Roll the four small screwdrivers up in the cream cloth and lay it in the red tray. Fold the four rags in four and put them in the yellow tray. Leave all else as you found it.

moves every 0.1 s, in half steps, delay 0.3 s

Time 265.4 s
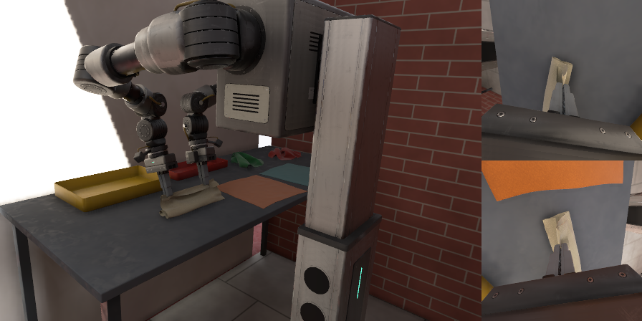C514 R470595538520595477573469439001e503499579 L444595506526595484427530561002e409499467

R485520511495500496500 L489522509497500495500
R485520511495500496500 L489522509495500496500
R487522512 L489522509497500497500
R487522512498500496500 L488522511497500497500
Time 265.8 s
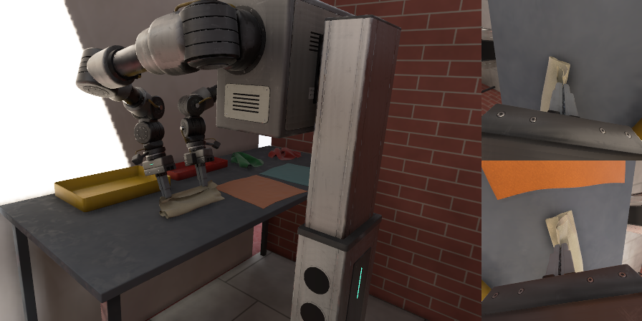C514 R469597539523594474572466440001e501500577 L443597507530594483428534560002e410501468

R485522511 L487522510
R485520511 L488522508500500500500
R489518509 L490518505
R495512506 L496510505
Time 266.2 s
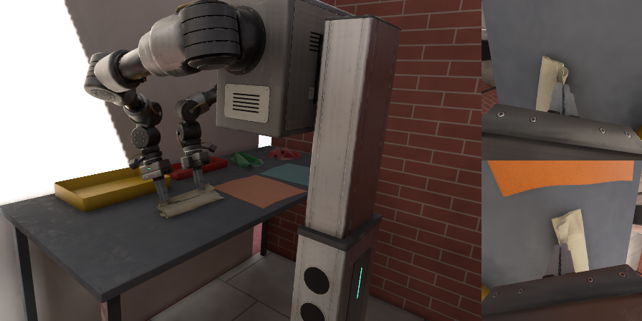C514 R465602542526592472571462441001e497504572 L440602510532592480429538559002e415504472

L497504503
hold
hold
R497502500500500500510 L499504502500500500510
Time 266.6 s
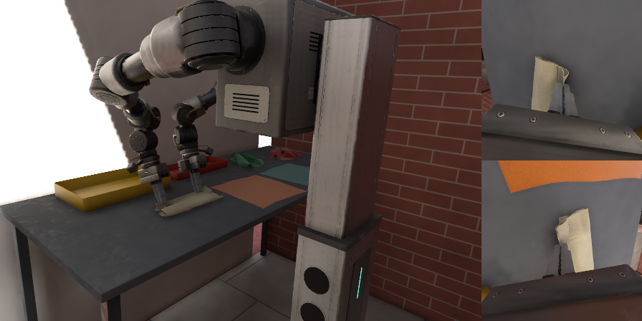C514 R464604543526592472571462441001e496505570 L438604511532593480429537559002e416506473

R495502503500500500516 L496504505500500500516
R493502505502500501500 L495502506
R492498503502500504511 L492498506502500501514
R492490501505500510500 L495490506508500507500
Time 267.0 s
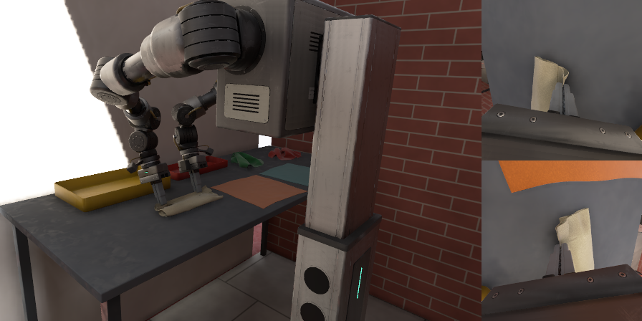C514 R463605543526593472571462441004e496505569 L438604511532593480429537559002e416506473

R494480498510500516506 L500482506515500513506
R501478490512502523500 L510478501520498517500
R507480482512502526504 L517480496521498518504
R512486476512502526500 L522484493523498517500
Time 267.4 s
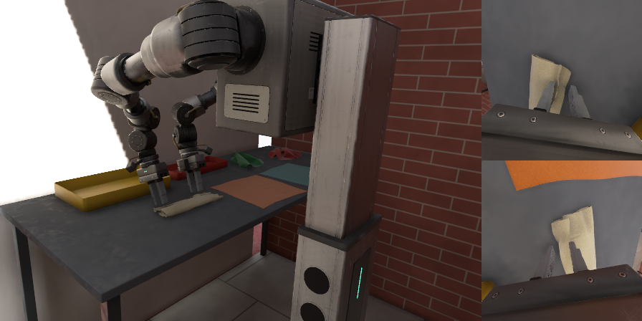C514 R462604544523594473572465440029e497504570 L437604512531593482428535560029e416505473

R512488476512500523500 L522488493521500515500
R509492481508500518500 L517492493516500512500
R505496488504500511500 L510496495510500506500
hold
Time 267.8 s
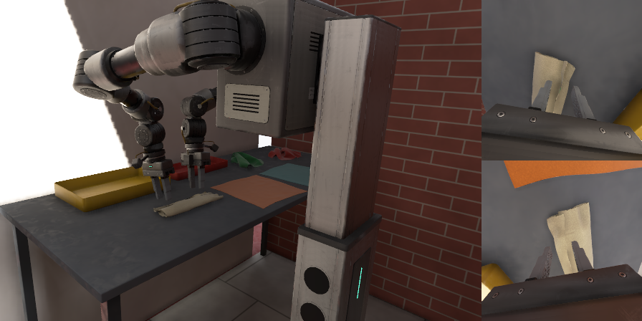C514 R463599541507598482576483437039e504501580 L440599512519598496424517563039e408502464

hold
R500502500500500500500
L500502500
hold
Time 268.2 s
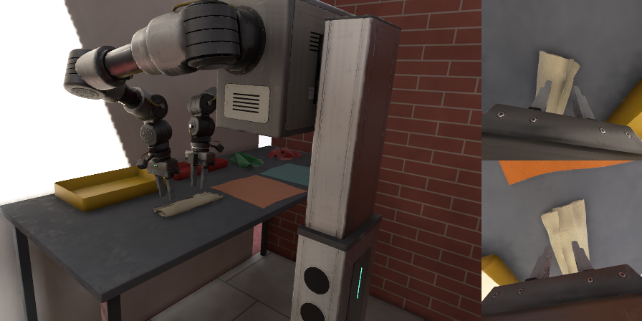C514 R464598538497599486577493436039e507501582 L442598511514599505424507564039e406502461

R498502499502500501500 L500502500500500503500
R498506499502500504500 L497506500500500506500
R496510499502500510500 L493510499502500510500
R494514498504502514500e508504507 L490514497504498514500e502496504
